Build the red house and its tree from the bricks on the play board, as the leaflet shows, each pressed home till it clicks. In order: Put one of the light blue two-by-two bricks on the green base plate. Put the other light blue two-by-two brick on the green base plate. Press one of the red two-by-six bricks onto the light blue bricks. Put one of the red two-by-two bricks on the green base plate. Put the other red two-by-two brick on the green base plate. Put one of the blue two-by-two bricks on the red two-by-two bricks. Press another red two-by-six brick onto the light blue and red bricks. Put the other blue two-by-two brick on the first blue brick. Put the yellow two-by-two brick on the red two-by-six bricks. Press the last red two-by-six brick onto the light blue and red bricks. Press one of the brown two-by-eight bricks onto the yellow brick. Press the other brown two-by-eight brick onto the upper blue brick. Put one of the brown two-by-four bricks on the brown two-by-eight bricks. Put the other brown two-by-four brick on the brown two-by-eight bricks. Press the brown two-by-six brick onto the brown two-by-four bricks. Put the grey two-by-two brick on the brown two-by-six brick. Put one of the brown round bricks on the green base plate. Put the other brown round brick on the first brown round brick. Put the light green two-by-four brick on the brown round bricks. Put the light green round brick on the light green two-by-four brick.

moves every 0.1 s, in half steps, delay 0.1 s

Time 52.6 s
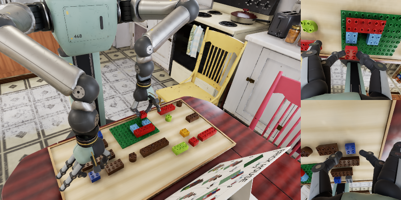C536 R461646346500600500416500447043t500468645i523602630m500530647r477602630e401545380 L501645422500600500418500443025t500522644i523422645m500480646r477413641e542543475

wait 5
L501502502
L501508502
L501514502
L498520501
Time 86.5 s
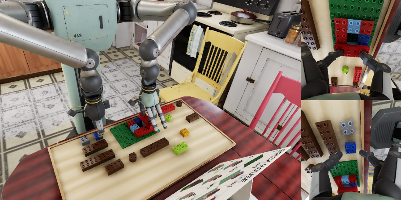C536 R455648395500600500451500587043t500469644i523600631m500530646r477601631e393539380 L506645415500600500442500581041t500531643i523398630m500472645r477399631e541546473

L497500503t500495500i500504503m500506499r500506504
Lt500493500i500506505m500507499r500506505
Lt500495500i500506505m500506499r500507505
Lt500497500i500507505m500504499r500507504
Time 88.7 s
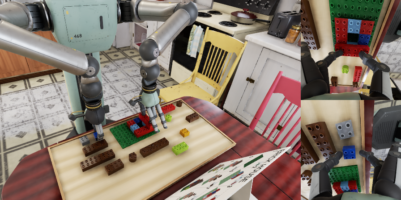C536 R454654395500600500452500588043t500469644i523600631m500529646r477601631e394542379 L506644415500600500442500581041t500530644i523399631m500472646r477399630e541546473

Rt500511500i500503497m500490500 L514474497t500503500i500498498m500497500e499482504
Rt500505499i500502498m500492498r500501499 L533478493r500497498e503480509
Rt500499500i500503497m500501500r500502498 L563486487
Rt500508498i500502498m500486496r500500499 L586492481500502500500r500498498
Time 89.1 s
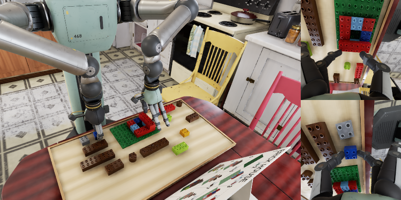C536 R454654395500600500452500588029t500476644i523599633m500522646r477601631e394542379 L512640413500600500442500581046t500533645i523398629m500469647r477399630e542542475

Rt500518494i500499500m500473489r500498502 L598498477
Rt500525490i500496503m500465482r500495504 L598502477500502500500
Ri500495504r500494505 L596508478500504500500
R498496501t500525490i500496503m500465483r500494505 L594512478
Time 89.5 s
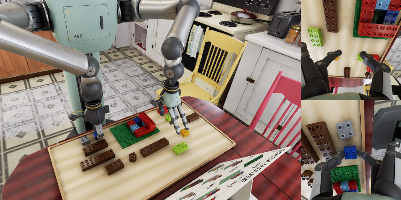C536 R454654395500600500452500588025t500477644i523595636m500520646r477597634e394542379 L530639409500600500443500582047t500533645i523397629m500469647r477397629e543543477

R501484502t500524490m500465482r500494504 L583522482499502498500
R504468505i500498501 L567530485e485522475
R522450514500498500500 L538530493e487516479
R543438526500494500500i500498501r500501499 L510522499e494516489
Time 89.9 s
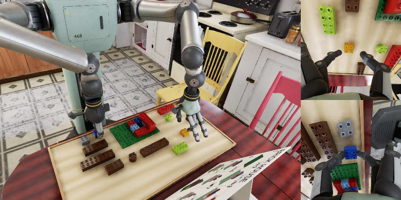C536 R454651395500600500452500588025t500477644i523590639m500520646r477587641e393540379 L549645405500600500444500583047t500533645i523397629m500469647r477397629e542546474

R567440540501492502500i500496502 L501512502
R590450552500492500500i500495503e587472538 L499504503
R599468555500492500500 L499500503
R599478555500490500500i500495502
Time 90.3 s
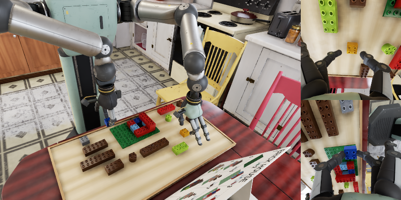C536 R471638404500600500447500585025t500477644i523585642m500520646r477584643e410533387 L551648404500600500444500583047t500533645i523397629m500469647r477397629e541548473

R590490554500492500500
R577498545499494498500
R559504535i500496502
R542510524
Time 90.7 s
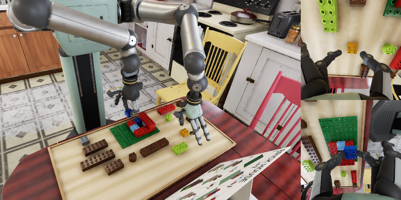C536 R488636414500600500443500582025t500477644i523581644m500520646r477584643e424534395 L551648404500600500444500583047t500533645i523397629m500469647r477397629e541548473

R521516512
R503518503
R496514499
R496508499
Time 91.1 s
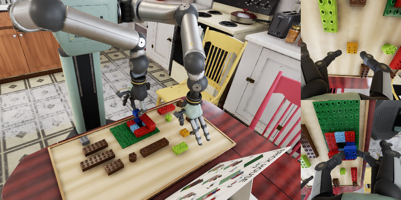C536 R495640417500600500443500582025t500477644i523578645m500520646r477584643e430537398 L551648404500600500444500583047t500533645i523397629m500469647r477397629e541548473

hold
hold
hold
hold
hold
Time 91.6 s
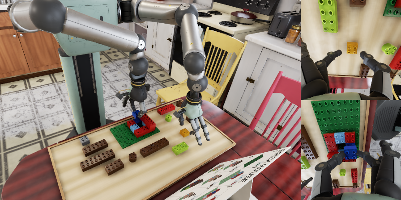C536 R494641417500600500443500582025t500477644i523578645m500520646r477584643e430538398 L551648404500600500444500583047t500533645i523397629m500469647r477397629e541548473

hold
hold
L496496501
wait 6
R498502501500502500500
R501508502500504500500
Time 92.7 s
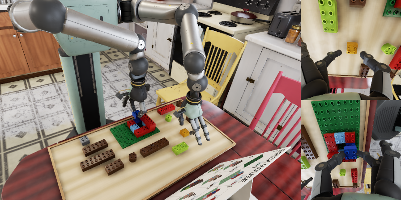C536 R495641417500600500443500582025t500477644i523578645m500520646r477584643e430538398 L551648404500600500444500583047t500533645i523397629m500469647r477397629e541548473

R501516502500504500500
R499518503
R499516503
R501512502 L496498501
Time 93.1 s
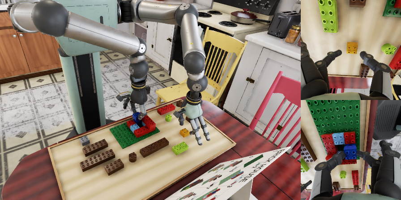C536 R495645417500600500445500583025t500477644i523578645m500520646r477584643e431541398 L551648404500600500444500583047t500533645i523397629m500469647r477397629e541548473

R501510502
R499506503
R499506503
R498506501
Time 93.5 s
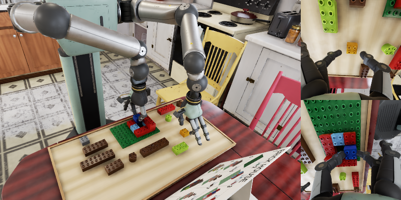C536 R495647418500600500445500583025t500477644i523578645m500520646r477584643e432542398 L550648404500600500444500583047t500533645i523397629m500469647r477397629e541548473

R498508501 L498498501
R498512501
R498516501e506504504
R496520501e508508506
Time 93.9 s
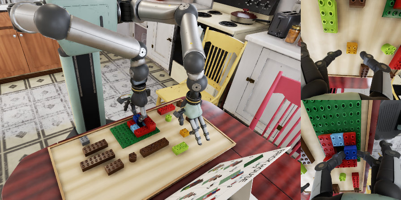C536 R495648417500600500445500583025t500478644i523578645m500520645r477584643e432542399 L550648404500600500444500583047t500533645i523397629m500469647r477397629e541548473

R496516501
R496514501
R496510501
R496504501
L498498501
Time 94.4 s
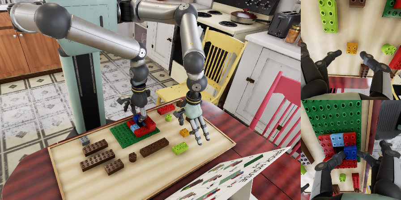C536 R495648417500600500445500583025t500478644i523578645m500520645r477584643e432542399 L550648404500600500444500583047t500533645i523397629m500469647r477397629e541548473

hold
hold
L495506504m500501500
L493516504500502500500t500495499i500502502m500508498r500502502
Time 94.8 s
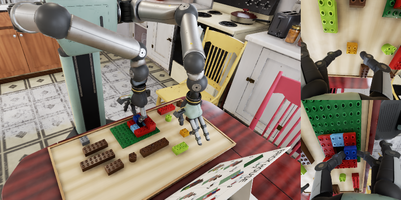C536 R495648417500600500445500583025t500478644i523578645m500520645r477584643e432542399 L550648404500600500444500583047t500533645i523397629m500469647r477397629e541548473

L493526504t500499500i500500501m500501500r500501500
L496526501t500496500m500505500r500501501
L498516501t500500501m500498501r500499499
L498504501
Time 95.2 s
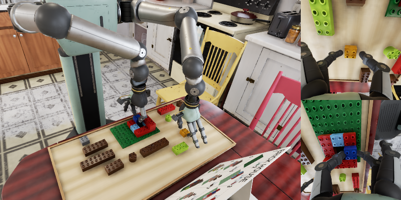C536 R495648417500600500445500583025t500478644i523578645m500520645r477584643e432542399 L550654405500600500445500584040t500530645i523398630m500473646r477398629e541552473

Li500499499
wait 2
R498502501t500512496m500481493r500503498 Lt500496500m500504500
R498500501t500499500m500499500r500501500 Lt500492500m500507500
Rm500500501 Lt500490500m500510500
Rm500499500 Lt500494500m500505500
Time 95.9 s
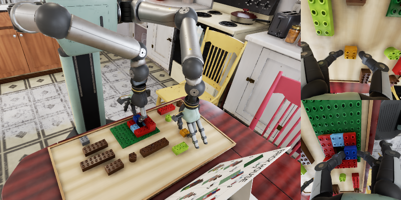C536 R496648417500600500445500583028t500476644i523578645m500522646r477583644e432542399 L550654405500600500445500584034t500527645i523399631m500475647r477397629e541552473

R496500501t500499500m500500499 Lt500495500m500505500
Ri500502499m500500499 Lt500491497i500500499m500514495r500502502
R496496501t500495500i500506497m500505500r500504497 Lt500482493i500503502m500527488r500506505
R498492501t500493501i500514492m500508501r500511493 Lt500477490i500506505m500534483
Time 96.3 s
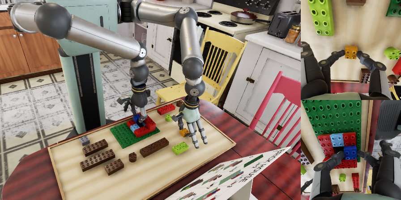C536 R495648418500600500445500583032t500474644i523579645m500524646r477585643e432542399 L550654405500600500445500584026t500523645i523402633m500479646r477399631e542552473

R498480501t500492501i500516491m500506501r500511493 Lt500479491i500506504m500532485r500506505
R494468496t500496501i500515490r500511492 L496496501t500478491i500504503m500533484r500506505
R478466474t500499500i500512491r500507494 L494482502i500503502r500506505
R460470446i500505496r500504497 L489466499t500478491i500501501m500534484r500507505
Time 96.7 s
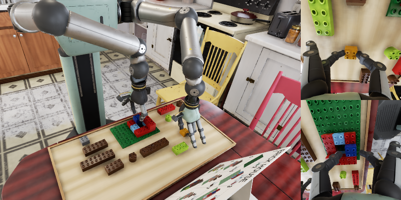C536 R494643415500600500445500583043t500468645i523596635m500529647r477596635e429538397 L550652405500600500445500584025t500522645i523411640m500479646r477406637e542551473

R446478423r500504497 L470448498
R440486413500502500500i500504496 L447438499
R439492409i500503497r500504496 L420442500r500503502e490464497
R437496410i500503497r500504496 L397452502e483468487
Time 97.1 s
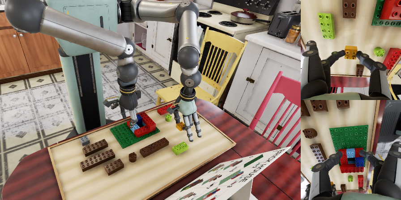C536 R482640397501600500445500584043t500469645i523599632m500529647r477599632e415535389 L539641404500600499445501584025t500522645i523411640m500479646r477412640e541544474

R438502413 L388468500e478480480
R437504410500502500500 L386478499
R440508411 L396490498
R442512410498502501500e459504485 L407496500
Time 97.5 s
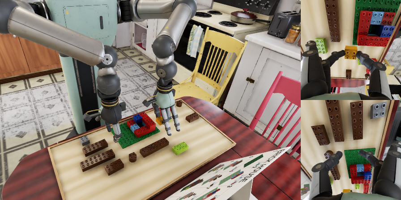C536 R470640380501600500446500584043t500469645i523599632m500529647r477602629e405535384 L518636404500600500445500584025t500522645i523411640m500479646r477413641e538540471

R448522423 L429504501
R460526440 L450512502
R476528468e490534489 L473518503
R492522490e497536491 L490518501
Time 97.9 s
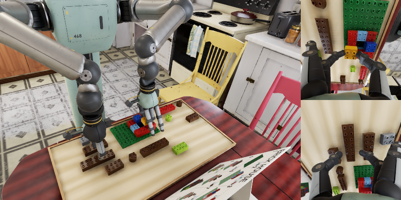C536 R460645364500600500446500584043t500469645i523599632m500529647r477602629e397537381 L504638404500600500445500584025t500522645i523411640m500479646r477413641e534542466

R498514501 L501514502
L501508504
hold
hold
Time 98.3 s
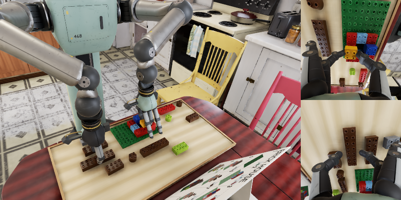C536 R460648363500600500446500584043t500469645i523599632m500529647r477602629e396541379 L503641404500600500445500584025t500522645i523411640m500479646r477413641e533544465

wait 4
L501498502
hold
R501498504 L501500504
hold
L501498502
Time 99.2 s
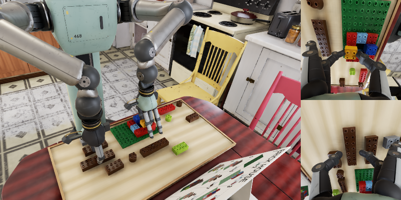C536 R460648364500600500446500584043t500469645i523599632m500529647r477602629e396541380 L504641404500600500445500583025t500522645i523411640m500479646r477413641e534544466

hold
R498498501
hold
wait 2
L499502504498496501500
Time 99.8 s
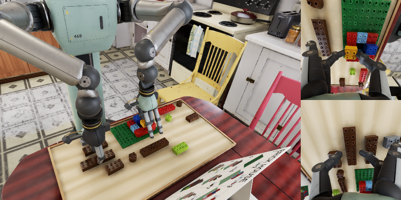C536 R460648363500600500446500584043t500469645i523599632m500529647r477602629e396541380 L504641404500600500445500584025t500522645i523411640m500479646r477413641e534544465

L498506507498494501500
L499514504500496500500
L499518503
L501518504
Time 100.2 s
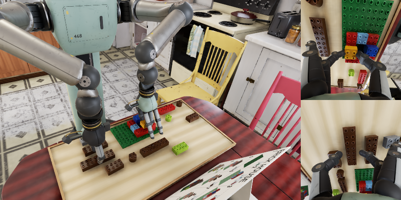C536 R460648363500600500446500584043t500469645i523599632m500529647r477602629e396541380 L504643404500600500443500582025t500522645i523411640m500479646r477413641e534546466

L504514505
L502508506
L499506504
L501506502
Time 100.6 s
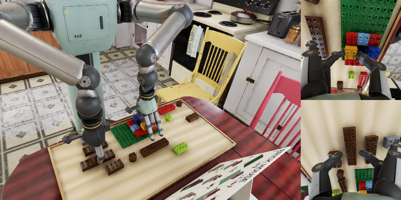C536 R460648363500600500446500584043t500469645i523599632m500529647r477602629e396541380 L504646405500600500443500582025t500522645i523411640m500479646r477413641e535547466

L501508502
L501508502
L499510503e494502494
L499516504
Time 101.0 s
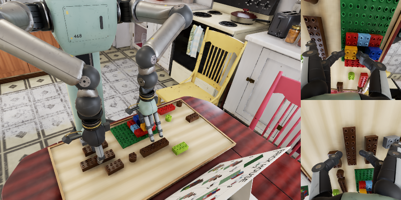C536 R460648364500600500446501584043t500469645i523599632m500529647r477602629e396541380 L504647404500600500443500582025t500522645i523411640m500479646r477413641e534548465

L501520504
hold
Lt500477490m500535483
L501510502
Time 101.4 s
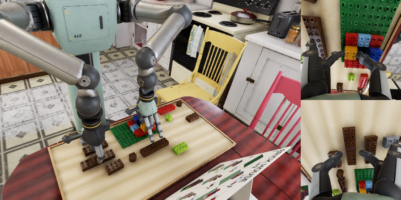C536 R460648364500600500446501584043t500469645i523599632m500529647r477602629e396541380 L504648404500600500443500582025t500522644i523411640m500479646r477413641e534548465

L501504502t500476490m500536482
hold
L499504504
hold
hold
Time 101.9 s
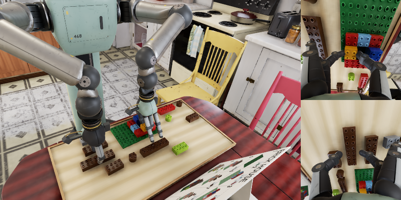C536 R460648363500600500446500584043t500469645i523599632m500529647r477602629e396541380 L504648404500600500443500582026t500522645i523411640m500479646r477413641e534548465

L499502503t500487496m500520493
L499500503t500499500m500501500
Lt500501500m500499500
L501500502
Lt500501500
L499498503m500500499
L499496503t500504500i500499499m500496500r500499499
L499492503t500508500i500493495m500493500r500492494
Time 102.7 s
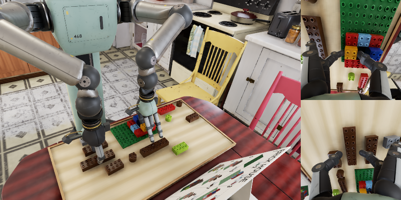C536 R460648363500600500446500584043t500469645i523599632m500529647r477602629e396541380 L504648405500600500443500582030t500524645i523411640m500477646r477413641e534548465

L499480503t500507500r500488491
L503468508t500504500i500492494r500489492
L519464530i500494495m500499500r500491493
L537466553i500495496
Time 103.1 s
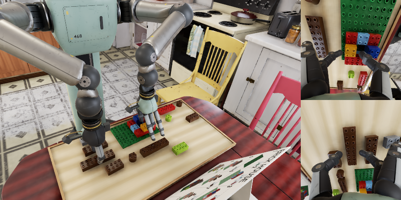C536 R460648363500600500446500584043t500469645i523599632m500529647r477602629e396541380 L505643406500600500443500582043t500531645i523403634m500470646r477402633e537545469

L550478572i500496496r500496497e546482560
L555486580
L556496582i500496496
L555500580502498499500i500498498
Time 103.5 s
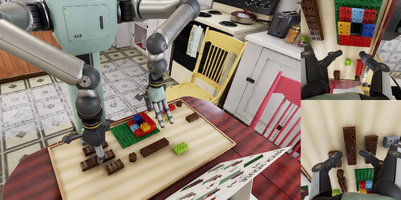C536 R460648364500600500446500584043t500469645i523599632m500529647r477602629e396541380 L516639421500600499443500582043t500531645i523402633m500470646r477398630e548542485

L555506580
L553512579r500498498e533504577
L548522572500500500500i500498498
L539530558
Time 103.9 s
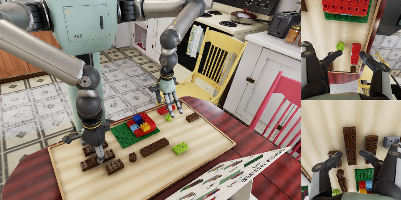C536 R460648364500600500446500584043t500469645i523599632m500529647r477602629e396541380 L528641439500600500442500581043t500531645i523403634m500470646r477399631e556543503

L523530536
L506524513
L498512501
hold
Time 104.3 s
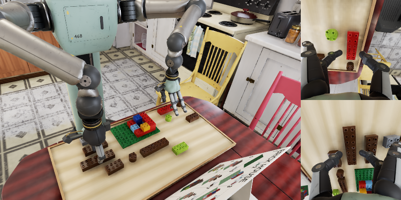C536 R461648364500600500446500584043t500469645i523599632m500529647r477602629e396541380 L532647445500600500442500581043t500531645i523405635m500470646r477399631e558547507

hold
hold
hold
hold
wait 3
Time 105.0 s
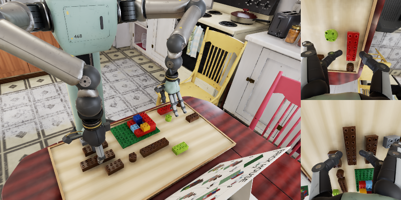C536 R460648364500600500446500584043t500469645i523599632m500529647r477602629e396541380 L532647445500600500442500581043t500531645i523405635m500470646r477399631e557547507

L497500499
hold
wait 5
L494504506
L491510510
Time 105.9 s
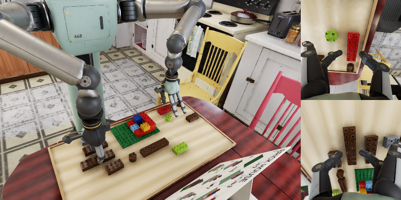C536 R461648364500600500446500584043t500469645i523599632m500529647r477602629e396541380 L532648445500600500442500581043t500531645i523405635m500470646r477399631e557547506

L494516506
L498520501
L498520501
L498518501
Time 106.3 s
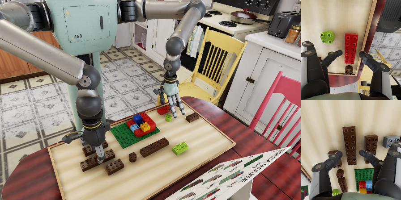C536 R460648364500600500446500584043t500469645i523599632m500529647r477602629e396541380 L531652446500600500442500581043t500531645i523405635m500470646r477399631e558550506

L498510501
hold
hold
Lt500498500i500493494m500501500r500498498
Lt500495500m500505500
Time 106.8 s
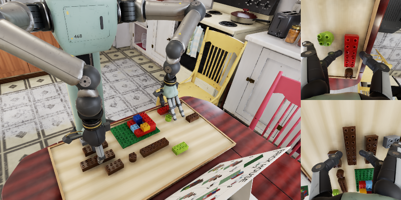C536 R460648364500600500446500584043t500469645i523599632m500529647r477602629e396541380 L531654445500600500442500581043t500531645i523405635m500470646r477399631e558550505

Lt500491500m500508500
Lt500495500m500510500r500498498
Lt500495500m500504500
Lm500499500
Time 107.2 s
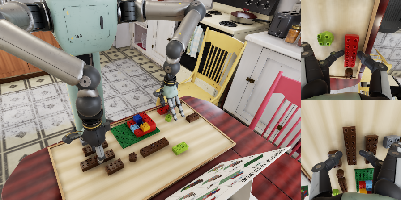C536 R460648364500600500446500584043t500469645i523599632m500529647r477602629e396541380 L531654445500600500442500581030t500525645i523400632m500477646r477400631e558550505

Lt500490497i500499499m500513496r500499499
Lt500482493i500502501m500527489r500502501
L498496501t500476489i500505504m500537481r500505504
L496484499500502500500i500506505m500535482r500506505
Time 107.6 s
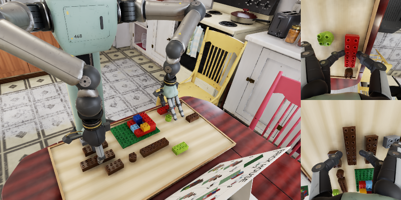C536 R461648364500600500446500584043t500469645i523599632m500529647r477602629e396541380 L531654445500600500442500581025t500522644i523405635m500479646r477405635e558550505

L492468496500506500500t500476490i500505503m500536482r500505503
L482452485500522500500i500503502r500503502e492470484
L469446471500542500500i500502502r500502502e484460465
L456450458502560499500i500506503r500505503
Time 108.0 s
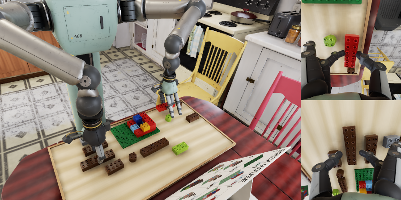C536 R461648364500600500446500584043t500469645i523599632m500529647r477602629e396541380 L529646443500600500452500588025t500522644i523410639m500479646r477410639e557547505

L447460451502572499500i500504502r500504502
L443466444500578500500i500501500m500536481r500501500
L443476444501576502500e461474431
L440482442501578502500
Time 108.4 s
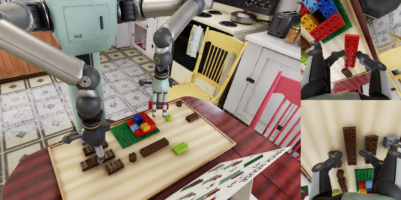C536 R460648363500600500446500584043t500469645i523599632m500529647r477602629e396541380 L516638430500600500511500599025t500522644i523417644m500479646r477417644e549538489

L437484441500580500500
L437490441500578500500
L440494442500576500500e442486431
L444496447500564500500
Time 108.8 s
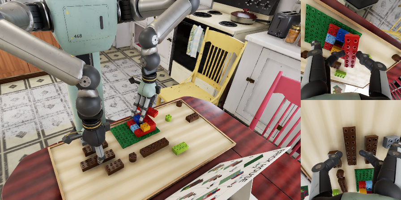C536 R460648363500600500446500584043t500469645i523599632m500529647r477602629e396541380 L503636417500600500565500576025t500522644i523417644m500479646r477417644e538535474

L447498451500550500500
L456506458498530501500
L466512469498512501500
L481516483
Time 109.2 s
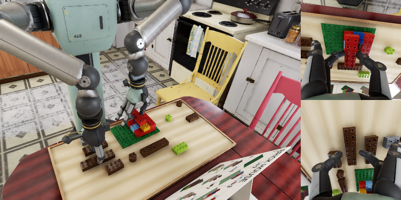C536 R460648363500600500446500584043t500469645i523599632m500529647r477602629e396541380 L493637407500600500582500557025t500522644i523417644m500479646r477417644e529535464

L494518496
L501514502
L501506504
hold
